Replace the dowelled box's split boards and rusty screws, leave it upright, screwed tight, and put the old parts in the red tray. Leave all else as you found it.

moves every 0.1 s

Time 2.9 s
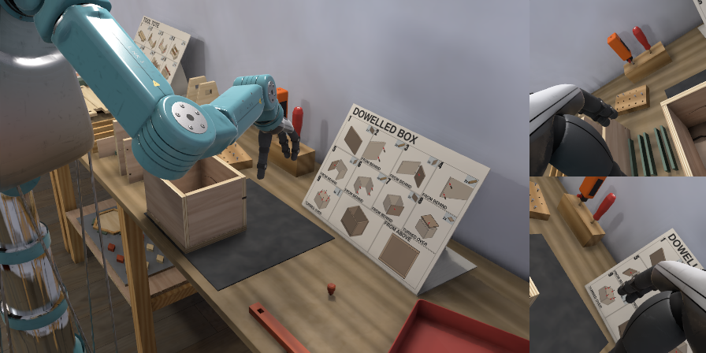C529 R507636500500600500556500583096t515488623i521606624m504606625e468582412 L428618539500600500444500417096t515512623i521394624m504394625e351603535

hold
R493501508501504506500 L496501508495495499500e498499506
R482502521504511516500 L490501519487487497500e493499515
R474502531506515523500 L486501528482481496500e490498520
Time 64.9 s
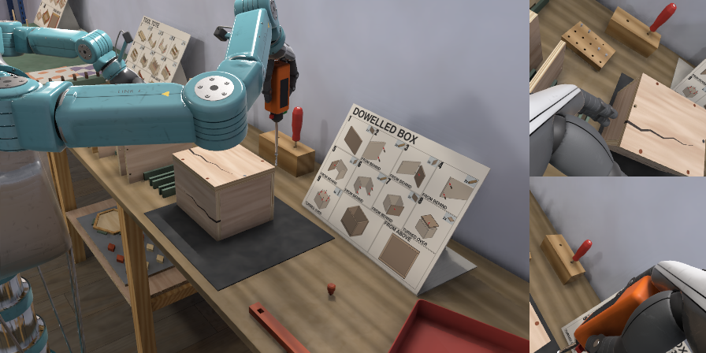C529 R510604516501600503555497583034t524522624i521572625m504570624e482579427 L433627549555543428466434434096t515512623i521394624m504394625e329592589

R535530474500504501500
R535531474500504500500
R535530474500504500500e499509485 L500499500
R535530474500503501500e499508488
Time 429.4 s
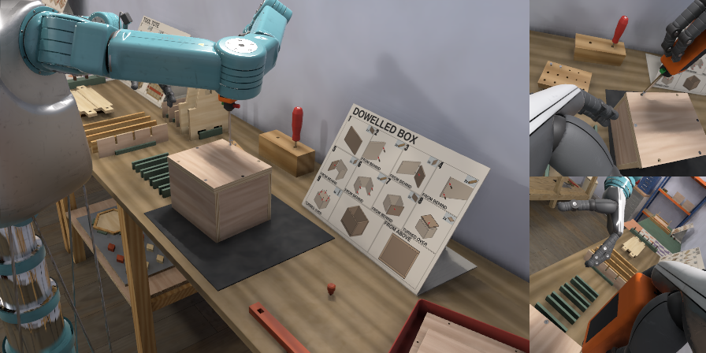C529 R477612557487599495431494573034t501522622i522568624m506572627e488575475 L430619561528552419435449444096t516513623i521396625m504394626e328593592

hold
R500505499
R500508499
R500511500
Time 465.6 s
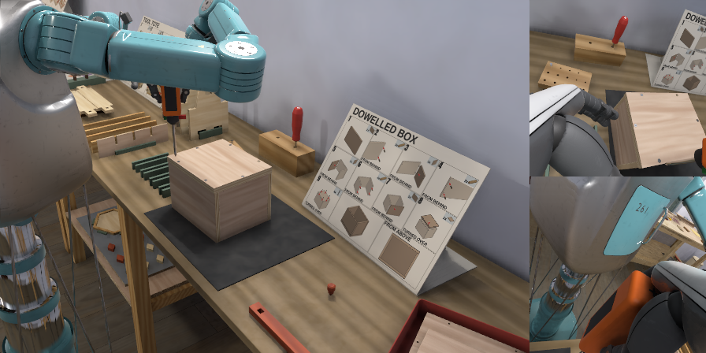C529 R446610531495599484400495501035t507521623i522570624m505572627e488577474 L430618561528552419435449444096t516513623i521396625m504394626e328592592

R500499500t505537487
hold
Rt505536488
hold
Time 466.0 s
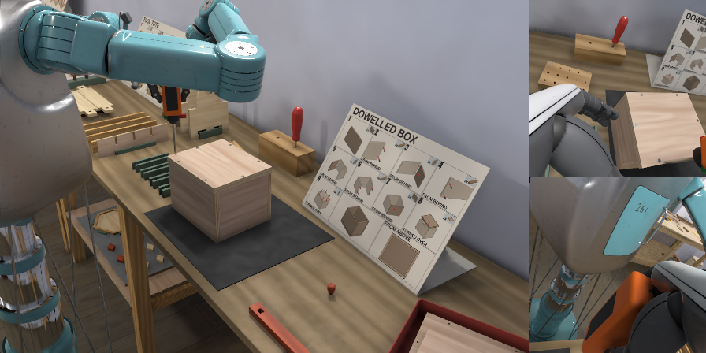C529 R446610531495599484400495501034t503521622i522569624m505572627e488577474 L430618561528552419435449444096t516513623i521396625m504394626e328592592

hold
hold
hold
Rt508535489
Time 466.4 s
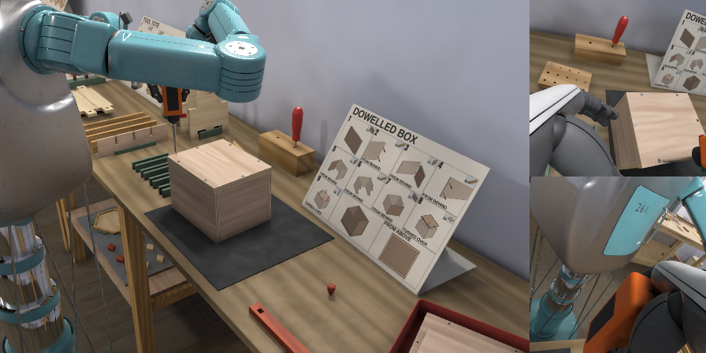C529 R446610531495599484400495501034t501522622i522569624m505572627e488577474 L430618561528552419435449444096t516513623i521396625m504394626e328592592

hold
hold
R503495511500507500500
R507490522500515500500
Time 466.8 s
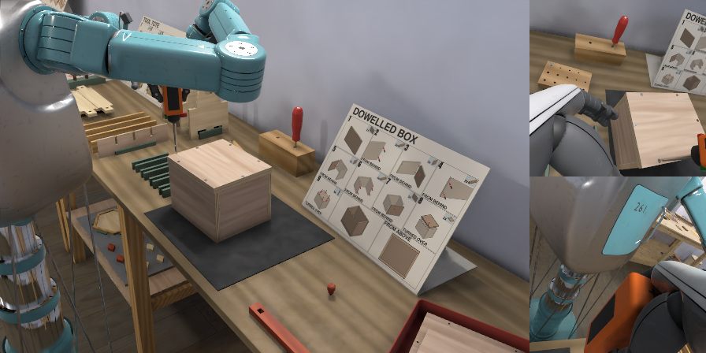C529 R446610532495599484400495504033t499522622i522568624m505572627e488577475 L430618561528552419435449444096t516513623i521396625m504394626e328592592

R508489528500519500500
R508492528500520500500
R508495527500519500500t508534489
R508497527500519500500
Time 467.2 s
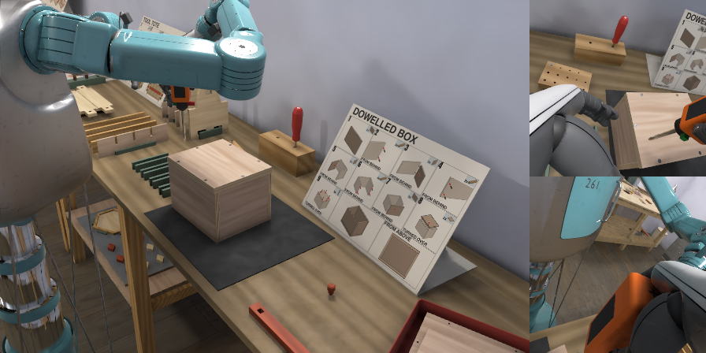C529 R450607544490598486405495532033t499522621i522568624m505572627e488577478 L430618561528552419435449444096t516513623i521396625m504394626e328592592

R509499527501519500500
R509502527501519500500
R508505527500519500500
R507507527500519500500
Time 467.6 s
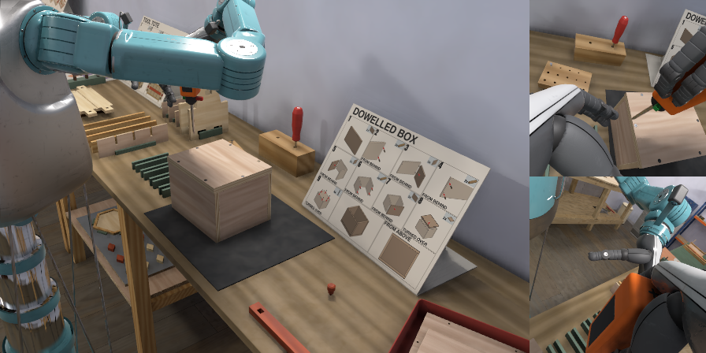C529 R453608556486598489418495556033t497522621i522567624m505573627e488578481 L430618561528552419435449444096t516513623i521396625m504394626e328592592

R508508527501519500500
R508510526501519499500e500500504
R508511526500519499500e500499504
R508510527500519500500
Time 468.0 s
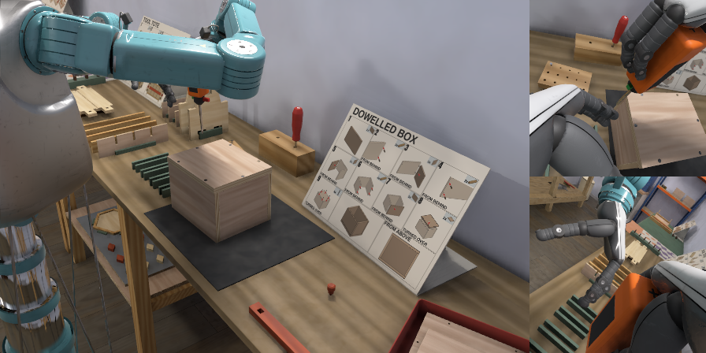C529 R457612567484598493436495577033t497522621i522567624m505573627e487578484 L430619561528552419435449444096t516513623i521396625m504394626e328593592

R508510527501519500500
R507510526501519500500
R507510526500520500500
R507511527500519500500
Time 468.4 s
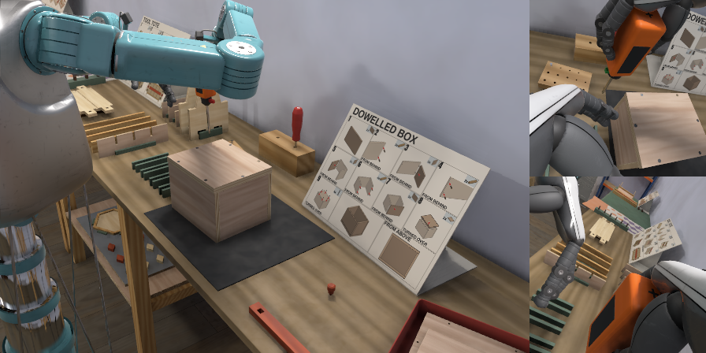C529 R460617578482598497460495592032t497522621i522567624m505573627e487580488 L430618561528552419435449444096t516513623i521396625m504394626e328593592

R508510527501519499500
R508510527501519499500
R507510526500519500500
R507510527500519500500t511533490
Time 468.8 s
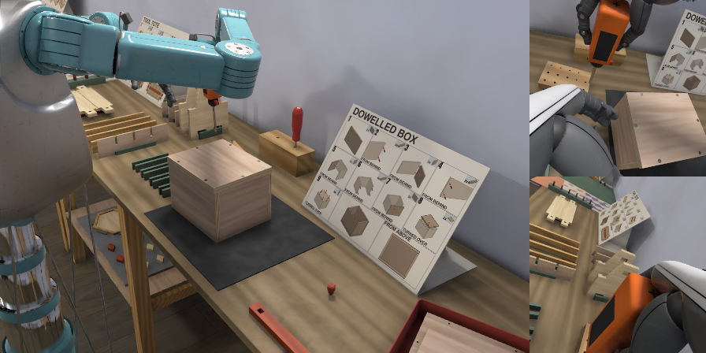C529 R463621590482598502487495599032t497522621i522567624m505573627e485582494 L430618561528552419435449444096t516513623i521396625m504394626e328593592

R507510527500519499500
R508510527501520499500
R508510526501520499500
R507511526500519500500
